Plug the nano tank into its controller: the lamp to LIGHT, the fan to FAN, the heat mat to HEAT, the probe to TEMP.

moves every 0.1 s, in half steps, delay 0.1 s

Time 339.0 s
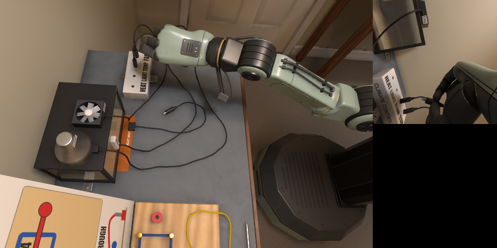C564 R485618361448557563415458467000t522543628i525567631m508554576r486552567e622620327

R470514491531470491500
R472514492529470491500
R472520492529470491500
R470522493529470491500
R471526495527472492500
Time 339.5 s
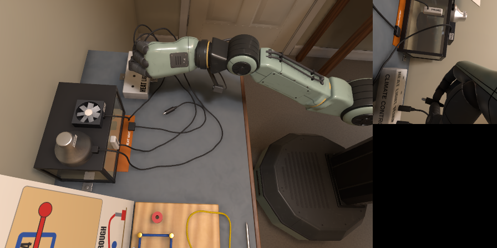C564 R476622358434542562426481435000t522543628i525567631m508554576r486552567e617617331

R471530497521480495500
R473532498514488496500
R486520498506494497500
hold
Rt501508497
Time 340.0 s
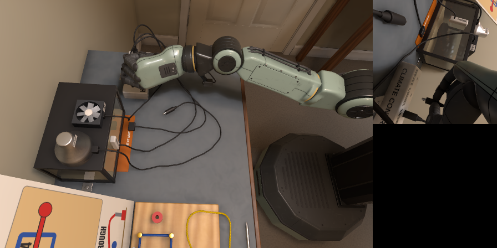C564 R469628357428536559435494424000t522543628i525567631m508554576r486552567e613613332

Rt501505498i501495498
Rt501504498i501496498
R500504500
R498510500498498498500m500500501r500500501
R498514502
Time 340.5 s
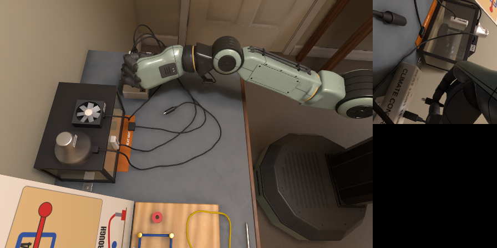C564 R469628357428537559435494424000t523542629i525567631m508554576r486552567e613613332

R498516502498500498500
R500516502497500496500
R500512500497500496500
R500510500
R500510500
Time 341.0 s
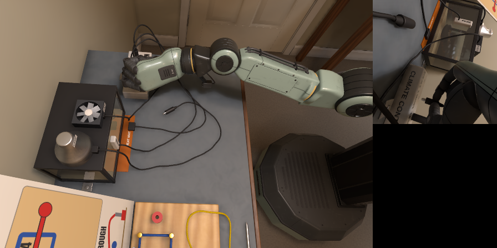C564 R469633358428540557435494424000t523542628i525567631m508554577r486552568e612613333

R500510500
R500510500
R500508500
R500508500t501505498
R500506500500500498500t502506497i501494497m500500499r500500499
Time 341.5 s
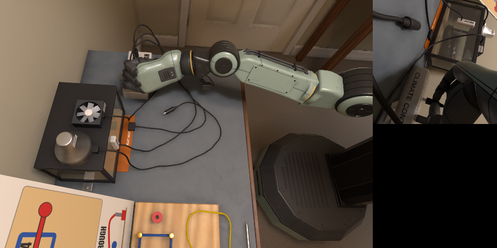C564 R469634358428540557435493424000t522542628i525567631m508554577r486552568e612613333

Rt502507497
Rt502508497i501493497
R500506500t502512494i502489494m500500501r500500501
R500510500t504520489i504482489r500499501
R500512500t504523486i505479485r500500501
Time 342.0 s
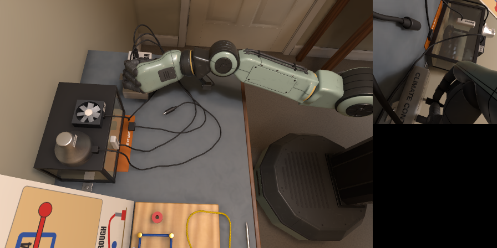C564 R469635358429540557435494424000t522543628i525567631m508554576r486552568e612613333

R502516500t504524486i505478485
R502522500m500500499r500500499
R500526498r500500499
R500530498
R500534498
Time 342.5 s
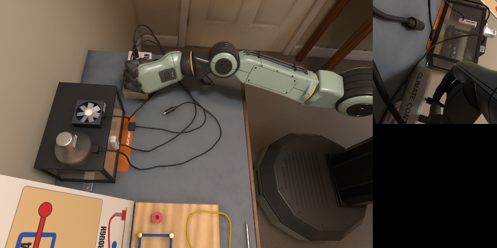C564 R469636358428540557435493424000t522544628i524567631m508554576r486551568e612613333

R500536498
hold
hold
hold
R500518500
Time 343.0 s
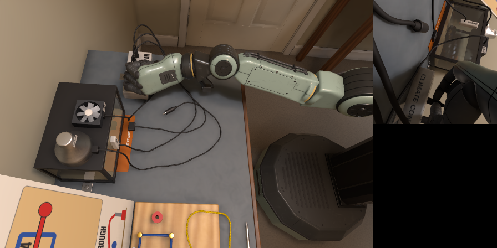C564 R470637358428540557435493424000t520544628i524568631m508554576r486551568e613613333

R500510500t504517491i504482489
R498506498t501506497i501493497
R496502499t499500500i500499500
Rt500499500i500501500
R498502500
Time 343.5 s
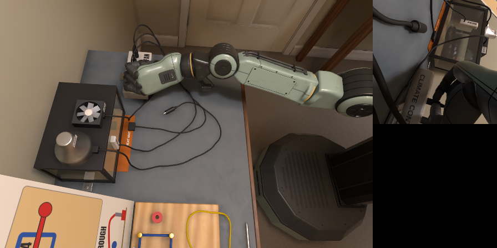C564 R470637357429541557435494424000t520543628i524567631m508554576r486551568e613613333

Rt500499500i500502500
Rt500498500i499504500
Rt501494500i499508499m500499504r500499503
Rt502493500i499506499m500500507r500498507
Rt502496500m500500507r500497508
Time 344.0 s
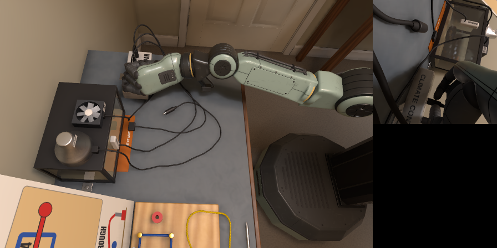C564 R469637358429541557435494424006t521538628i524574631m508553578r486551569e613613333

R502498498t501500500i500499500m500500507r500498508
R513496490t500503500i500499500m500499506
R525494478m500499505r500500503
R537484468r500500502
R543476463t500500501m500500502
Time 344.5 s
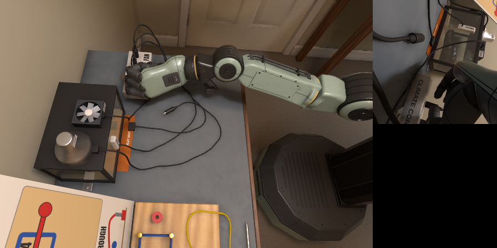C564 R473636354429541557435494424007t522538628i524575630m508552588r486548579e615615331

R530484475
hold
hold
hold
R510482498488510500500t501498500i500502500
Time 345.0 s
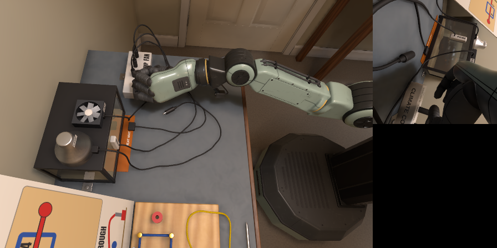C564 R478633350429541557435494424007t522538629i524575630m508553590r486548580e621620329

R520464497476518502500
R524462496468524501500t500498500
R522468497464528502500
R519472495462530502500
R521474493460532500500
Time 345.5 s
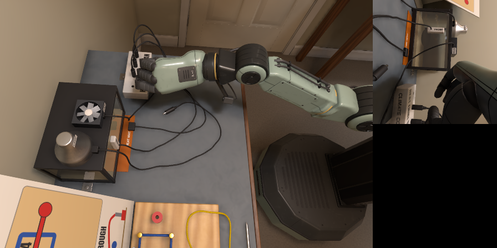C564 R484626349440555557422475442010t522536629i524577631m508553590r486548580e623621327

R525474492460532500500
R527476494456534501500
R529480491451538500500
R531484489447540500500
R531490489447542500500
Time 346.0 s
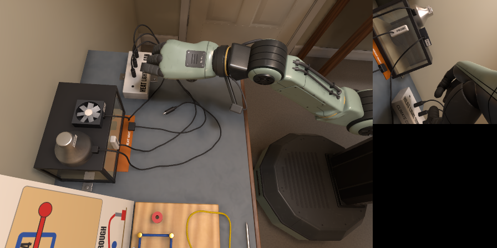C564 R493620346458580543410457491010t522536629i524577631m508553590r486548580e623621323

R531496491447542500500
R531500491445542501500
R529508491445542499500
R527516492445542499500
R525522494445542501500
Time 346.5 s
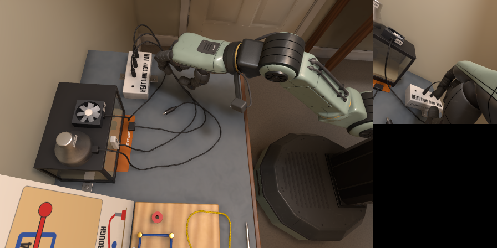C564 R501621343468594514416465542010t522536629i524577631m508553590r486548580e622620322

R522530497445542501500
R520536497449538500500
R516540497453536499500
R512544498464528500500
R506546499478516500500
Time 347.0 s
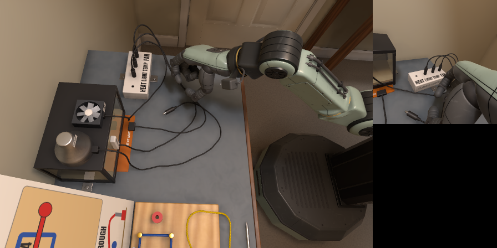C564 R506630340466592481440494580010t522536629i524577631m508553590r486548580e623621324

R504536499490506500500
R502516500
hold
R500500500
hold
R491506495
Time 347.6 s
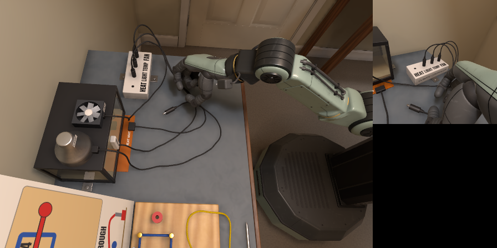C564 R507637340465591476443500582010t522536629i524577631m508553590r486548580e625623324

R477514483
R468528475
R466544475500502500500
R474548480
R488542490
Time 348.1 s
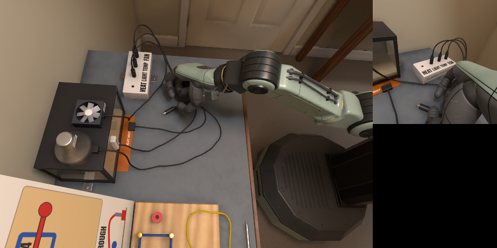C564 R501643336465591476444500583010t522536629i524577631m508553590r486548580e622621322

R496530499
R500520500
R502510500
hold
R500502500
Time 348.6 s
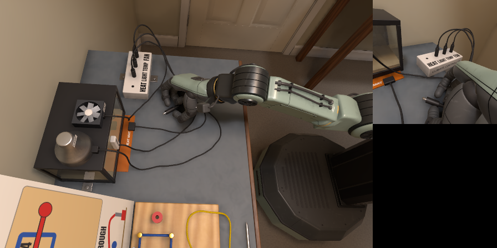C564 R499650334465591476444500583009t522536629i524577631m508553590r486548580e623621322

Rt500502500i500498500
Rt500505500i501495500
hold
Ri500495500
Ri500495500
Ri500495500
